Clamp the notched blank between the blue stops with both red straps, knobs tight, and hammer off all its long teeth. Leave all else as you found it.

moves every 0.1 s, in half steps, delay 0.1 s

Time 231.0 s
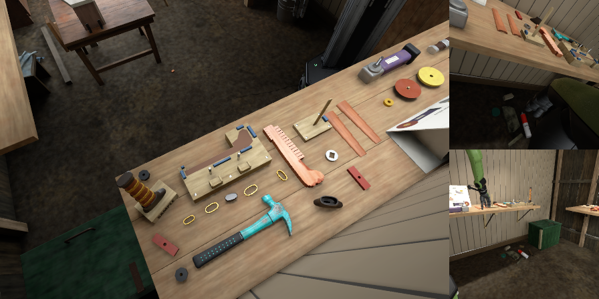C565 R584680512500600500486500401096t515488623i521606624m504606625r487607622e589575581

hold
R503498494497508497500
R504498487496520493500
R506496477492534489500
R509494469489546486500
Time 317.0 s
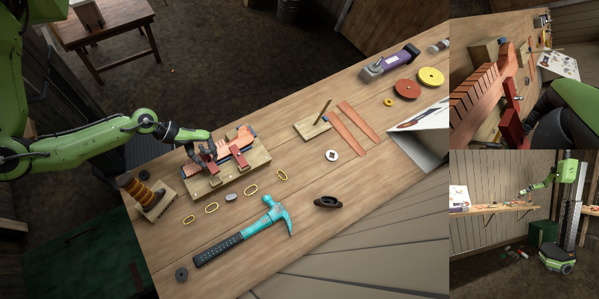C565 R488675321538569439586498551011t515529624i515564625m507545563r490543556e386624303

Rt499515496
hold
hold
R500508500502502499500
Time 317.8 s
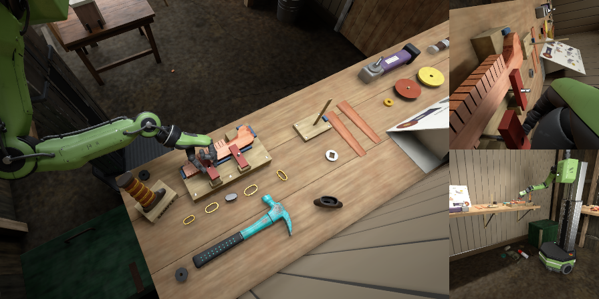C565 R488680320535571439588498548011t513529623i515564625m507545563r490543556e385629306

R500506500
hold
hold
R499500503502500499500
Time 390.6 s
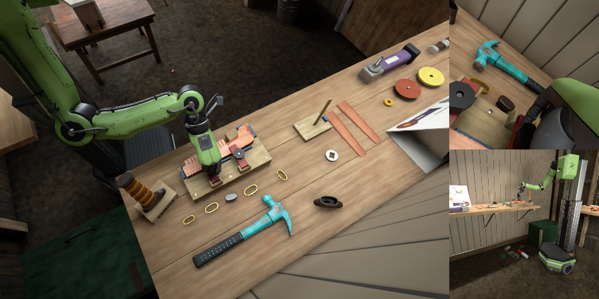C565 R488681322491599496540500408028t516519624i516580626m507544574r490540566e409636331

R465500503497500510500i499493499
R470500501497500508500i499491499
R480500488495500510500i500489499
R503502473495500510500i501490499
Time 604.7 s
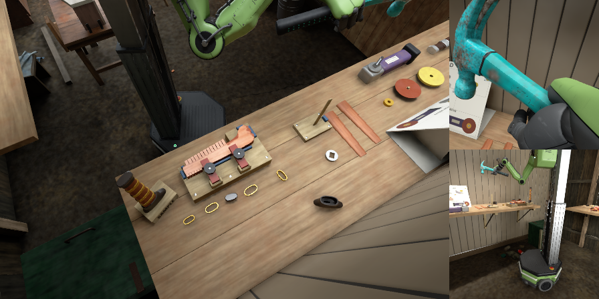C565 R579604386544589508550483415000t535565602i520539565m506536568r491532565e493615385

R515424480481492493500
R506456491
hold
Rr502508481
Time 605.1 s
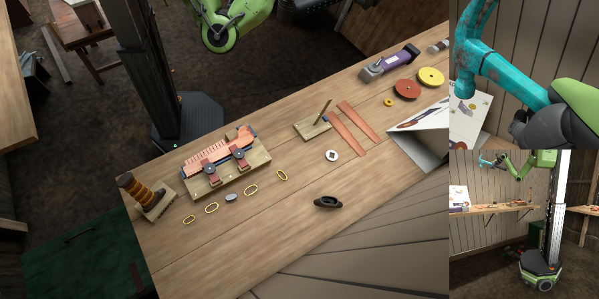C565 R582594382545589502553475419000t535565602i520539565m506536568r491532565e498611384

hold
hold
R498496504499500496500
B497500498
B489500492
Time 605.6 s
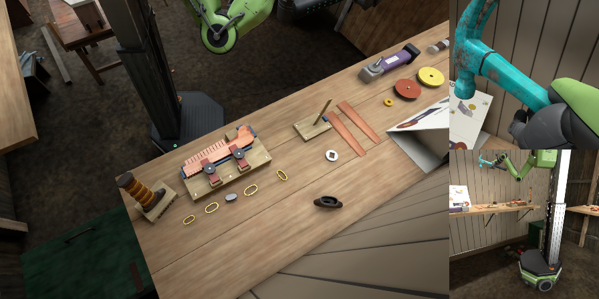C565 R582594382546589502552475419000t535565602i520539565m506536568r491532565e497611383

R495494503501500497500r501507481 B477500483
B465501473
B454502465
R486490501 B445502459
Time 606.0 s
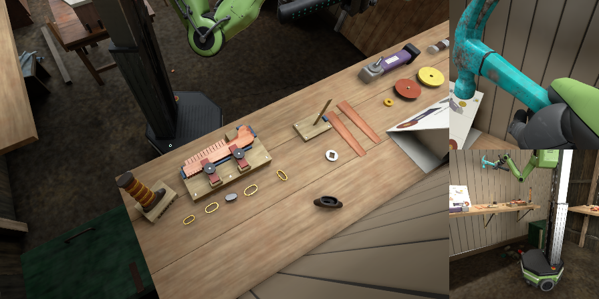C565 R567595374545589499548475416000t535565602i520539565m506536568r491532565e478611379

Ri501508493 B438502456
B434503453
B433503450
R497494506502500496500 B434503451
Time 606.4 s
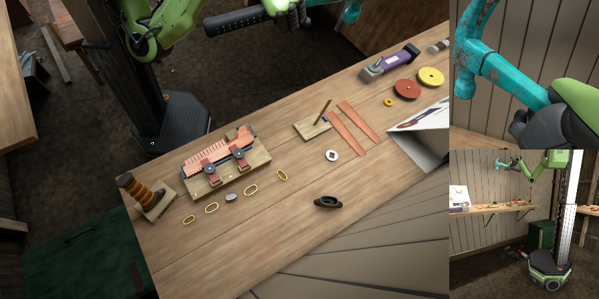C565 R532594360545589494538474411000t535565602i521539565m506536568r491532566e449611376

B437503454
Rm499509493 B442503458
B450502464
Ri500508493r500507481 B459501472
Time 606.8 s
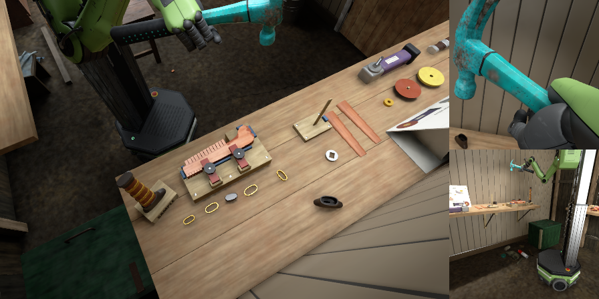C565 R488594349545588488525474406000t535565602i521539565m506536568r491532566e409611376

B471501480
R508498503 B483501487
R509498501
hold
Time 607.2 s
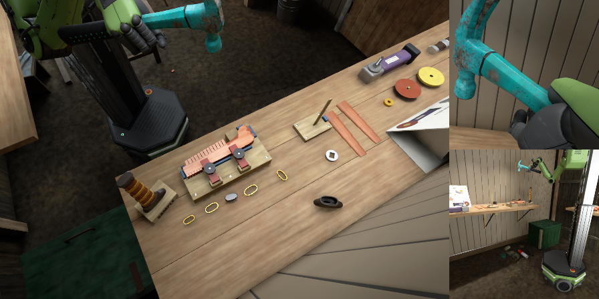C565 R467594347544588485518474405000t535565602i521539565m505536568r491532565e389611378

hold
hold
Rm500509492
Ri499509493r501508481
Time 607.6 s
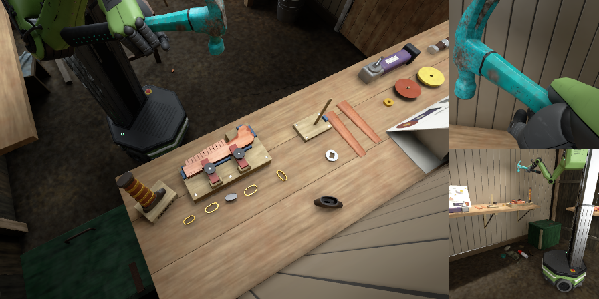C565 R469595346544589485519475405000t535565602i521539565m505536568r491532565e390611378

hold
hold
hold
hold
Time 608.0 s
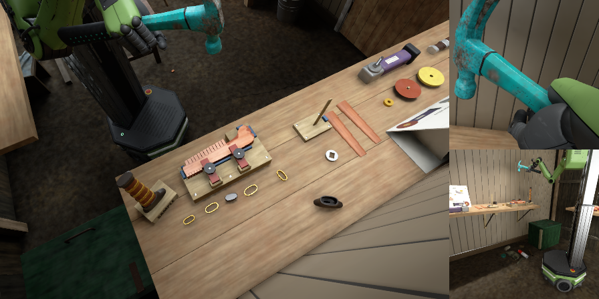C565 R468594346544589485518475405000t535565602i520540566m506536568r491532565e390611378

R496494502i500508493
R496498502
R498506503e503510499
R499516504e504520501
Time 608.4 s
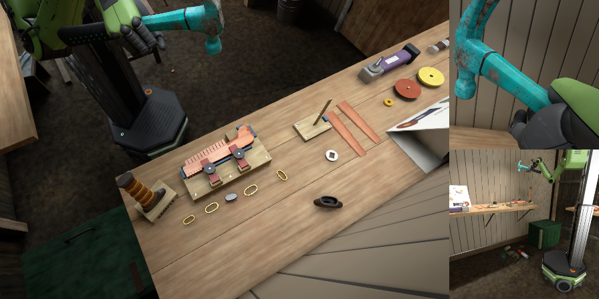C565 R468595346544589485518474405000t535565602i520540566m506536568r491532565e390612378

R501524503e504530501
R501530503i501508493m499509492e504536501
R499540504e502544501
R499546504e499548502
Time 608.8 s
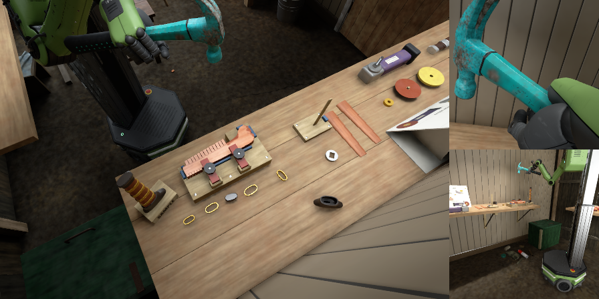C565 R468601346544589485518475405000t535565602i520540566m505536568r491532565e390620378

R499552504e496548502
R499548502e496548502
R499544502e497546501
R499540504e500544500
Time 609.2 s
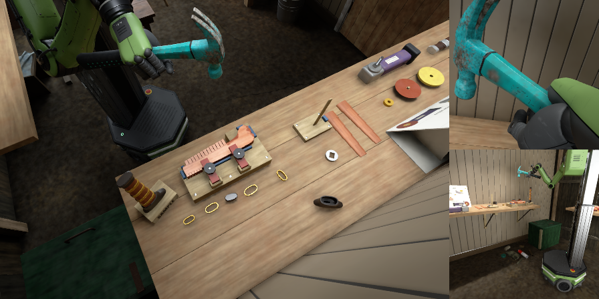C565 R468612346544589485519475405000t535565602i520540566m505536568r491532565e389628378

R499538504m500509492e504542501
R499536504e504542501
R499538504r502508481e503544499
R499542504e500546500
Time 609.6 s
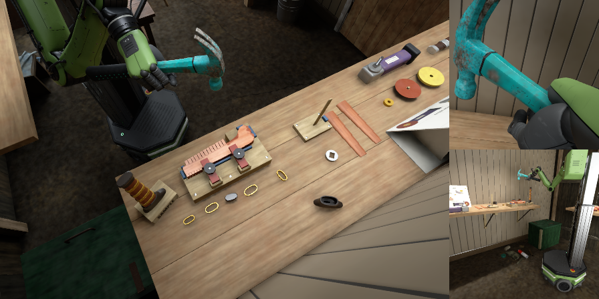C565 R468622346544589485519475405000t535565602i521540566m506536568r491532565e389639378

R498542503i500508492e500546500
R499542502e500544500
R501538503e503542499
R499540504r501508481e502544501
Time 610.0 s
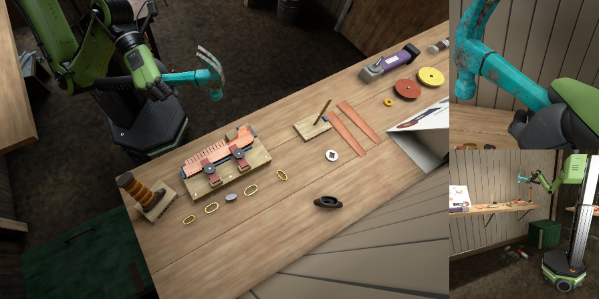C565 R468632346544589485518475405000t535565602i520539565m506536568r491532565e389649378

R499540504e502544501
R499542504e500544500
R501540503e503542499
R501538503e503542499
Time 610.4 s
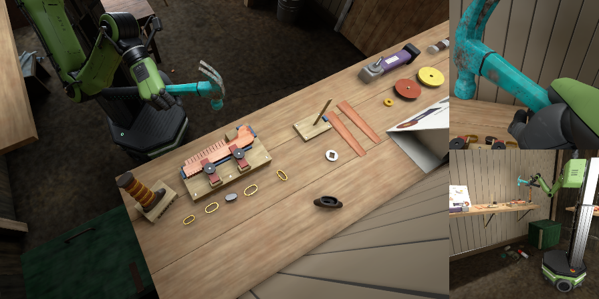C565 R468640346544589485519475405000t535565602i520539565m506536568r491532566e389656378

R499538504e503542499
R499540504e500544500
R498540503i499509493r500507481e500544500
R499538502m499509492e503542499
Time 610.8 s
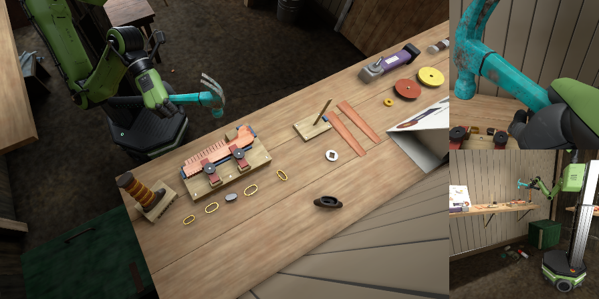C565 R468651346544589485519475405000t535565602i520539565m506536568r491532565e389668378

R501540503e503544499
R501538503e503544499
R499534504e506542499
R498524503e509534497
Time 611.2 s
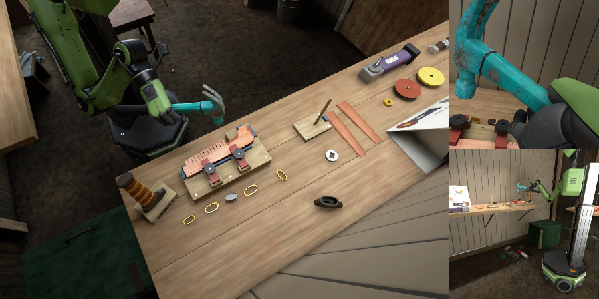C565 R468660346544589485519475405000t535565602i520540566m505536568r491532565e389677378

R499514504e506524499
R501504503i500508493e502510501
hold
hold
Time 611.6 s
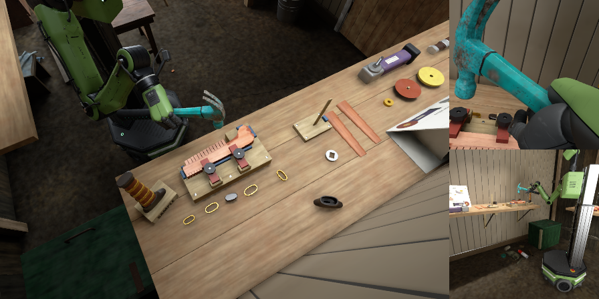C565 R468663346544589485518475405000t535565602i520540566m505536568r491532565e390680378

R499522497497494508500
R498548492495488518500i501508492m500509492
R498566489495486525500r501508481
R496566488495484525500
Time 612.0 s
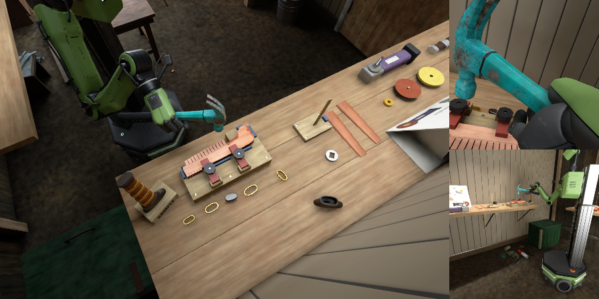C565 R467670345536592485526475407000t535565602i520540565m505536568r491532565e388682379

R494564491495484525500
R493554493495486521500
R497530498498492511500
R499508502
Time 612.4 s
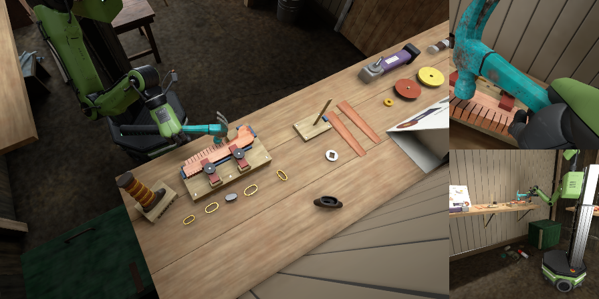C565 R465684342519597484540478411000t535565602i520539565m506536568r491532565e385684381

hold
hold
hold
Ri500509493
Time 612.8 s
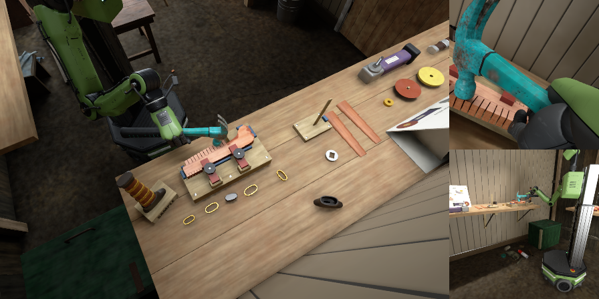C565 R465684342519597484540478411000t535565602i520539565m506536568r491532565e385684381

R503494507
R500494510
R499494512
R502494508501500496500
hold
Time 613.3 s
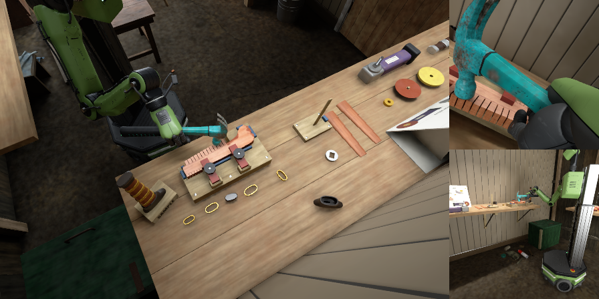C565 R465684343519597484540478411000t535565602i520540565m506536568r491532565e385684381

hold
R501496506
R499470509500502493500
R491392516495506479500
R481318524488512465500
